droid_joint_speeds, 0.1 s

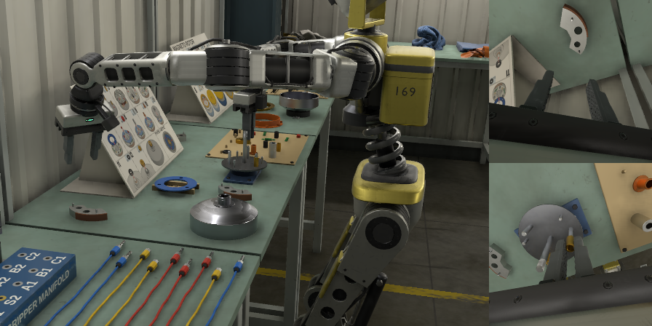R joints 79 27 -84 119 -98 96 -79, 336 -51 98, 0 0 -100, -17 -99 0, 12. L joints 101 49 -110 57 -66 68 -36, 598 382 137, 26 -21 -94, 63 78 0, 48. Torso joints 430. Base. Camera -89 1574 560, 25 -92 -31, -96 -27 3

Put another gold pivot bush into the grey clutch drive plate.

[-0.03, 0.00, -0.03, -0.01, -0.05, -0.03, -0.01, 1.00, 0.00, 0.00, 0.00, 0.00, 0.00, 0.00, 0.00, 0.56, 0.000, 0.000, 0.000, 0.00]
